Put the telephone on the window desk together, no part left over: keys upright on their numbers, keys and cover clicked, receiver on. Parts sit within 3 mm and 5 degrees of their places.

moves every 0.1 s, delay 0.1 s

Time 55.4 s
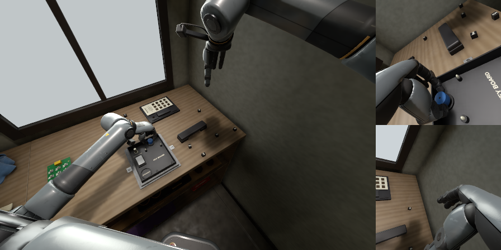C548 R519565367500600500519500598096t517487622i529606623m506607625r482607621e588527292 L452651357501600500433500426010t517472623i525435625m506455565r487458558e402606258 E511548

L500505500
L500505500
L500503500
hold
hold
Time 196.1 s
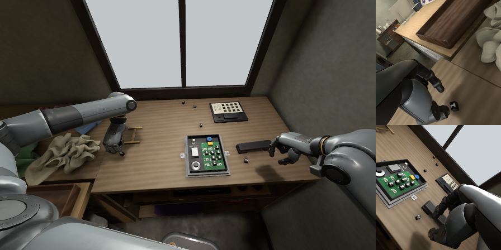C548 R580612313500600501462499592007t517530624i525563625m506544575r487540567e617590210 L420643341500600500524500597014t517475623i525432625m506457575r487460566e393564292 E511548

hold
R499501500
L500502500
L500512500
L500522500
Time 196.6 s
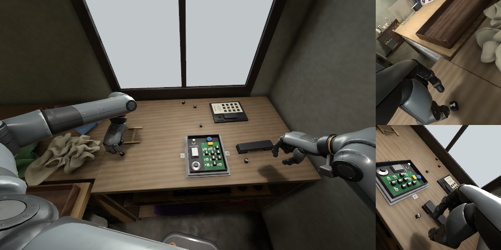C548 R581611312500600500459500591007t517530624i525563625m506544575r487540567e618590210 L420644341500600500524500597014t517475623i525432625m506457575r487460566e393565293 E511548

L500526500
L500524500
L500514500
hold
hold
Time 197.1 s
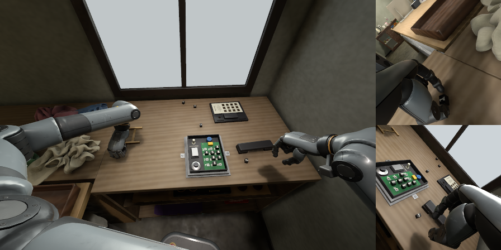C548 R581611312500600500459500591007t517530624i525563625m506544575r487540567e618590210 L420654341500600500524500597014t517475623i525432625m506457575r487460566e396570293 E511548

hold
hold
Lt500495500i500505500
hold
Lt500495500i500506500
Lt500496500i500506500
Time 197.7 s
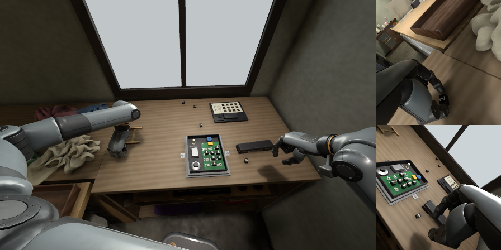C548 R581611312500600500459500591007t517530624i525563625m506544575r487540567e618590210 L420654341500600500524500597008t517471623i525437625m506457575r487460566e396570293 E511548

Lt500496500i500506500
Lt500499500i500503499
Lt501496499i500505498m500500498r500500498
Li500504498m500500497r500500497
Lt501493498i500506498m500500497
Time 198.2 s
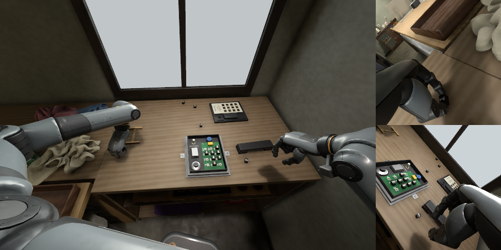C548 R581611312500600500459500591007t517530624i525563625m506544575r487540567e618590210 L420654341500600500524500597005t517470624i525440625m506457574r487460565e396570293 E511548

L500498500m500500497r500500497
L500489500
L500477500m500500497r500499498
L503467500500498500500
L508463500500495500500
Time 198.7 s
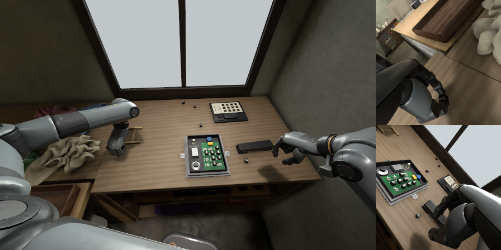C548 R581611312500600500459500591007t517530624i525563625m506544575r487540567e618590210 L420648341500600500524500597005t517469623i525440625m506456569r487459562e394565292 E511548

L521470501500486500500
L540483503499475500500
L553494504499468500500
L557499504500465500500e512508511
L558500503500464499500e510507509
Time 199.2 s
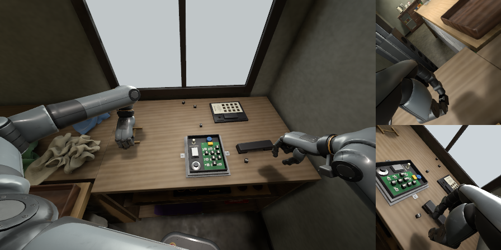C548 R581611312500600500459500591007t517530624i525563625m506544575r487540567e618590210 L439637343499600500484500599005t517469623i525440625m506457568r487459561e397566296 E511548

L558500503500464499500e508508506
L558500502500464499500e507509504
L558500503500464499500e506509502
L557501503500464499500e506510502
L558501503501464499500e505508502
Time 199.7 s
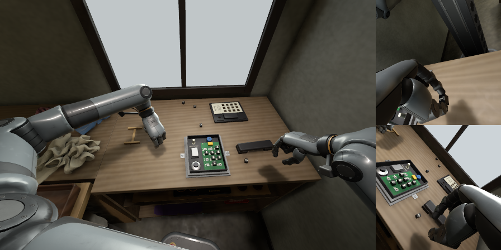C548 R581611312500600500459500591007t517530624i525563625m506544575r487540567e618590210 L471637345499600499426500567005t517469623i525440625m506457568r487459561e401571299 E511548

L558500503501464499500
L558500503501464499500
L558501504501464499500
L558501503502464499500
L556502503502466499500
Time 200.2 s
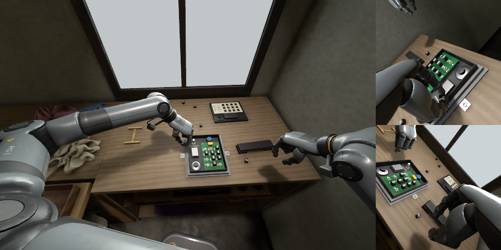C548 R581611312500600500459500591007t517530624i525563625m506544575r487540567e618590210 L502637347498600498400499506005t517469623i525440625m506457568r487459561e408576303 E511548

L551504502502470498500
L538511501501477499500
L521518500501487499500
L508518500502495499500
L502510500
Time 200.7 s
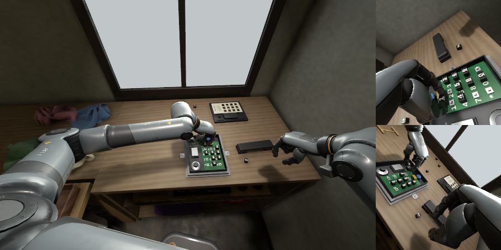C548 R581611312500600500459500591007t517530624i525563625m506544575r487540567e618590210 L521641348499600498406499466005t517469623i525440625m506457568r487459561e417585304 E511548

L500503500501500500500
hold
hold
L500502500500499500500
L500505500500499501500
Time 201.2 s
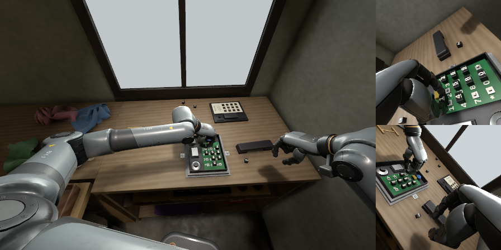C548 R581611312500600500459500591007t517530624i525563625m506544575r487540567e618590210 L522644348500600500406500465005t517469623i525440625m506457568r487459561e418586303 E511548

L500505500
L500504500
L500505500
L500505500
L500503500
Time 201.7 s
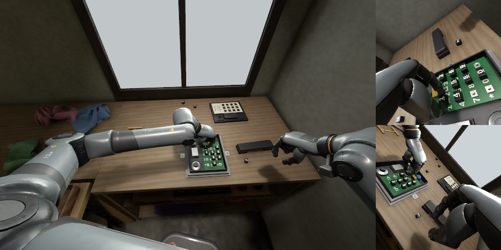C548 R581611312500600500459500591007t517530624i525563625m506544575r487540567e618590210 L522647348499600500407499464005t517469623i525440625m506457568r487459561e419588303 E511548

hold
hold
Lt501496499i499505499r500500499
Lt501499500i500502500r500500499
Lt500501500i500499500r500500501
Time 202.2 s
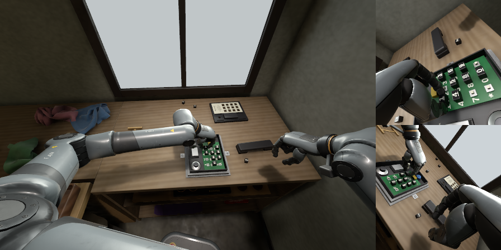C548 R581611312500600500459500591007t517530624i525563625m506544575r487540567e618590210 L522647348499600500407499464005t517469623i525440625m506457568r487459561e419588303 E511548

Lt500501500r500500501
Lt500502500i500498500
Lt500502500i500497500
Lt500502500
Lt500501500i500498500m500500502r500500502
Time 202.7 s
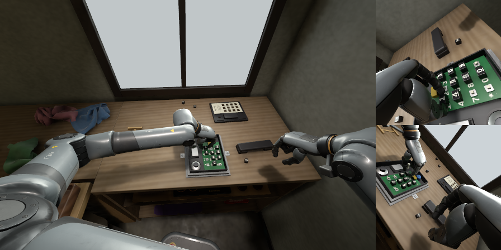C548 R581611312500600500459500591007t517530624i525563625m506544575r487540567e618590210 L522647348499600500407499464010t517472624i525436625m506457568r487459561e419588303 E511548

Lm500500504r500501503
Lm500500505r500501504
L500499500
L500493500m500500502r500500502
L500488500m500500501
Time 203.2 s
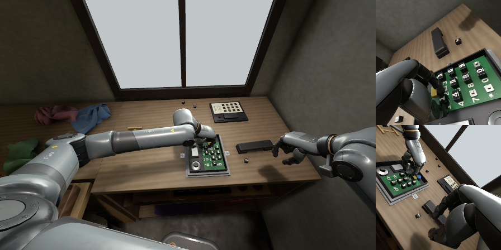C548 R581611312500600500459500591007t517530624i525563625m506544575r487540567e618590210 L522646348499600500407499464010t517473624i525435625m506457574r487460566e419588303 E511548

L500491500
hold
L500499499
Lm500500501
L498500500
L491499499
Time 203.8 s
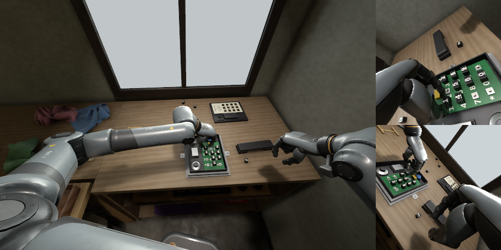C548 R581611312500600500459500591007t517530624i525563625m506544575r487540567e618590210 L522644348499600500407499464010t517473624i525435625m506457575r487460566e419587303 E511548

L485498498500500499500
L488501499
L496505499
L500509500
L501511500
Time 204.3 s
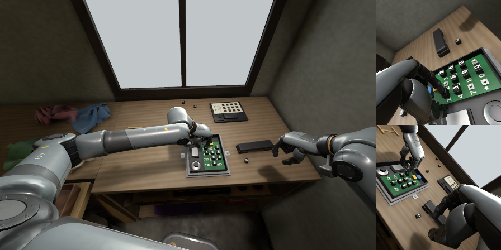C548 R581611313500600500459500591007t517530624i525563625m506544575r487540567e618590210 L518645348500600500407500464010t517473624i525436625m506457575r487460566e415586301 E511548

L499510500i500498500
hold
Li500496501
Li500496501
L498506500i500495501
L498493500
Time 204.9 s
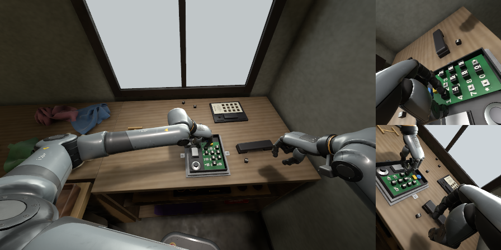C548 R581611313500600500459500591007t517530624i525563625m506544575r487540567e618590210 L518645348501600500407501464009t517473624i525437624m506457575r487460566e415587302 E511548

L498478500i500495501
L500469500i500499501
L500471499i500501500
L500483500i500502500
L500494500
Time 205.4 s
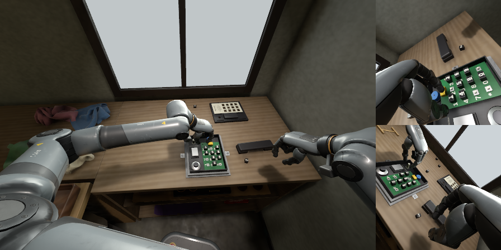C548 R581611313500600500459500591007t517530624i525563625m506544575r487540567e618590210 L517634348500600500407500464011t517473624i525433625m506457575r487460566e413582303 E511548

hold
hold
hold
hold
hold
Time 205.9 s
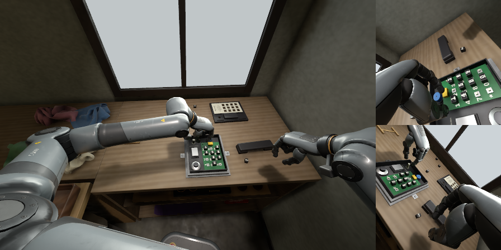C548 R581611312500600500459500591007t517530624i525563625m506544575r487540567e618590210 L517633348500600500407500464011t517473624i525434625m506457575r487460566e413582303 E511548

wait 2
B500500497
B501500486
B503500471
R502500499 L502500500 B505500456
B506500444
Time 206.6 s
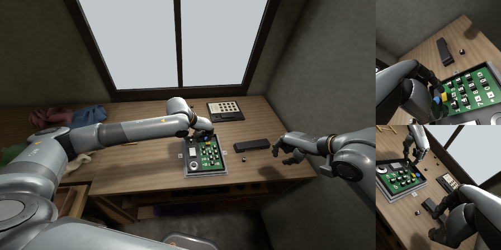C548 R581611313500600500459500591007t517530624i525563625m506544575r487540567e618590210 L518633348500600500407500464011t517473624i525434625m506457575r487460566e414582303 E511548

B507500435
L501500499 B507500429
B508499426
B508499426
B507499429
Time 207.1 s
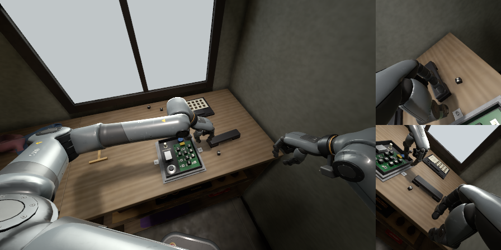C548 R582611312500600500459500591007t517530624i525563625m506544575r487540567e618590207 L518633347500600500407500464011t517473624i525434625m506457575r487460566e416582306 E511548

B506500436
B506500446
B505500458
B503500471
L498500500 B502500486
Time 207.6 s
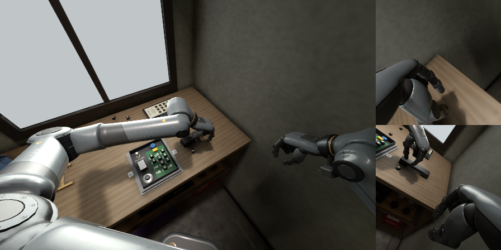C548 R581611312500600500459500591007t517530624i525563625m506544575r487540567e618590209 L518633347500600500407500464011t517473624i525434625m506457575r487460566e414582304 E511548

R498500500 L497500500
L498500500
R499499501
hold
hold
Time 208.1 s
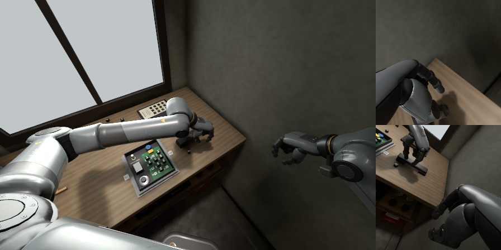C548 R581611313500600500459500591007t517530624i525563625m506544575r487540567e618590210 L517633347500600500407500464011t517473624i525434625m506457575r487460566e413582303 E511548

hold
hold
L481501505501488498500
L462502511502476496500
L449502515502468495500
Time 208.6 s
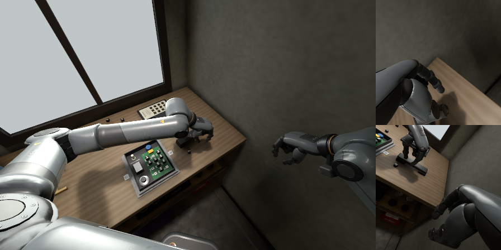C548 R581611312500600500459500591007t517530624i525563625m506544575r487540567e618590210 L514634348501600500409501458011t517473624i525434625m506457575r487460566e410582301 E511548

L444502517502464495500
L442503518503462495500
L442503518503462495500
L442503518503462495500
L441503518503462494500
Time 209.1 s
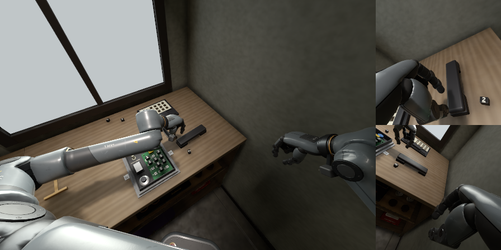C548 R581611313500600500459500591007t517530624i525563625m506544575r487540567e618590210 L482635358508599509460511409011t517473624i525434625m506457575r487460566e394588277 E511548

L441504518502461494500
L441504518502461493500e499512477
L441503518502462493500e501511482
L441503518501462492500e504512487
L441504518500462491500e507513492
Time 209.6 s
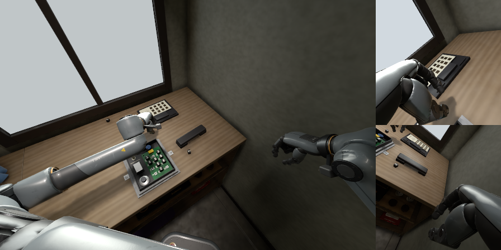C548 R581611313500600500459500591007t517530624i525563625m506544575r487540567e618590210 L454636367512598518524515404011t517473624i525434625m506457575r487460566e393593267 E511548

L441503518500462491500e510513497
L441503518500462490500e511512502
L441503518500463489500e512511507
L441504518500463488500e513509512
L441503518500463487500e514506517
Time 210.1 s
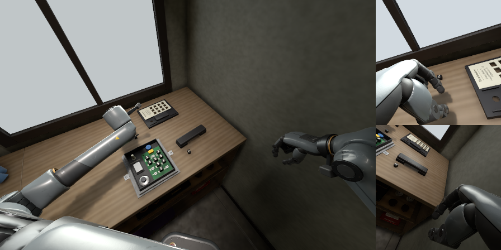C548 R581611313500600500459500591007t517530624i525563625m506544575r487540567e618590210 L419638377515595529586503448011t517473624i525434625m506457575r487460566e399600267 E511548

L442503518499463487500e515503522
L442503518499464487500e516500528
L443503518500464487500e516495532
L447505518500465488500e516490536
L462512517500474491500
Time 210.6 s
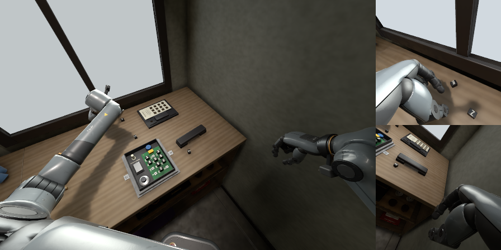C548 R581611313500600500459500591007t517530624i525563625m506544575r487540567e618590210 L387640386515591539597479513011t517473624i525434625m506457575r487460566e407599282 E511548

L480518514500485495500
L493513508500493498500
L499504503
hold
hold
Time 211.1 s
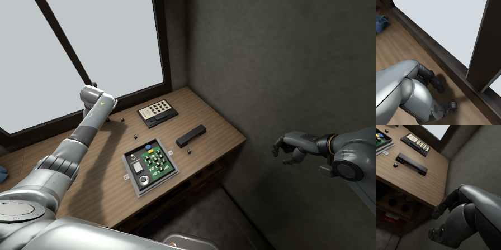C548 R581611313500600500459500591007t517530624i525563625m506544575r487540567e618590210 L379645391513590542590472532011t517473624i525434625m506457575r487460566e411596289 E511548

L502510506500501500500
L504521511500502500500
L505524512
L504521510
L502512505
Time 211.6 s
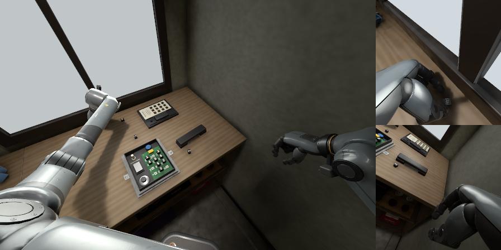C548 R581611312500600500459500591007t517530624i525563625m506544575r487540567e618590210 L381653395514590542591472530011t517473624i525434625m506457575r487460566e416595295 E511548

hold
hold
hold
Lt500497500i499504500
L500500501t500495500i499506500
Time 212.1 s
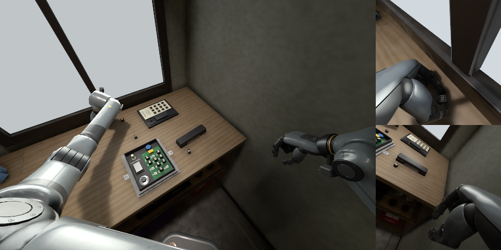C548 R581611313500600500459500591007t517530624i525563625m506544575r487540567e618590210 L381655396514590542591472530011t517473624i525434625m506457575r487460566e417595295 E511548

Li499506500
Lt500496500i499506500
Lt500496500i499506500
Lt501498500i500504499
Lt501496498i500505497m500500497r500500498
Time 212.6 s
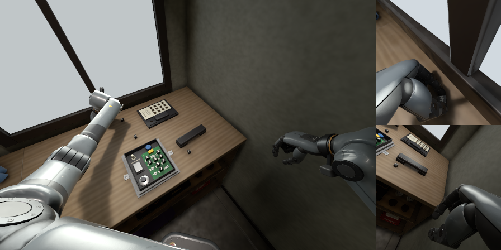C548 R581611313500600500459500591007t517530624i525563625m506544575r487540567e618590210 L381655396514590542591472530003t516468624i524442626m506457575r487460566e417595296 E511548

L499499499t501495498r500500497
L499496498t501492498i500507498m500500497
L497484493m500500497r500500497
L497472487500501500500
L499466480500506500500
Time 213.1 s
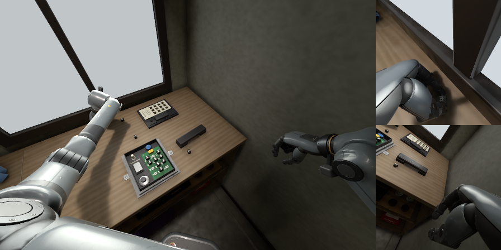C548 R581611312500600500459500591007t517530624i525563625m506544575r487540567e618590210 L380651394514590542591472530002t516467623i524442625m506457571r487460563e413597291 E511548

L504467477500513500500m500499498r500499498e473505467
L515478477500524500500e473504463
L524490478499534500500
L529497479499539500500
L531499481500539499500
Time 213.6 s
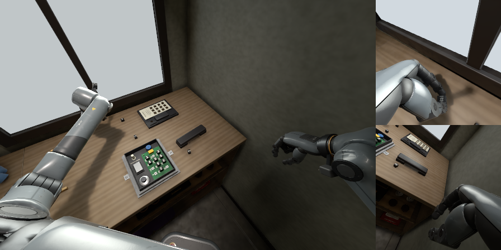C548 R581611313500600500459500591007t517530624i525563625m506544575r487540567e618590210 L388639382529590533596473492002t516467623i524442626m506456568r487459560e400599272 E511548

L531499481500539499500
L531500481500539500500e483492476
L531500482500539499500
L531500482500539499500
L531499482500539499500
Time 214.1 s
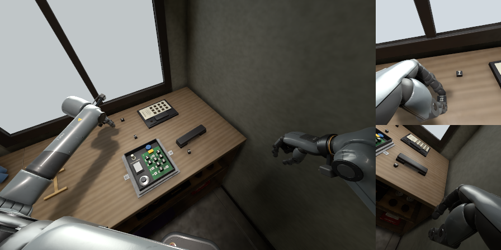C548 R581611313500600500459500591007t517530624i525563625m506544575r487540567e618590210 L404639373543590508571472436002t516467623i524442626m506456568r487459560e394597262 E511548

L532499481500539499500
L533499481500539499500
L533499481500539500500
L533499481500539500500
L534499481499539499500
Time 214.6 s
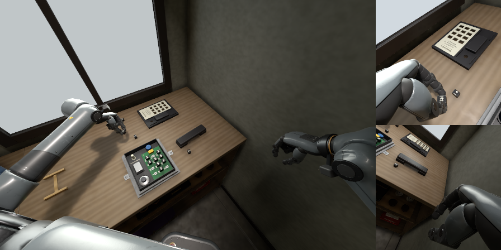C548 R581611313500600500459500591007t517530624i525563625m506544575r487540567e618590210 L422638360536590475504472404002t516467623i524442626m506456568r487459560e389591261 E511548

L534499482499539499500
L534499481500539499500
L535499480500539499500
L535499480500539500500
L535499480500539500500
